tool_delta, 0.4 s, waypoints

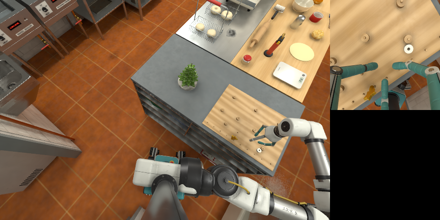R 554 926 166, 0 100 0, -27 0 -96, 36, tips 0 -24 200, 21 12 199, -21 12 199. Base. Camera 1023, -1 93 36, 100 1 0

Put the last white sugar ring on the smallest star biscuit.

R567542542500500493501t500500500i500500500m500500500 B500500500
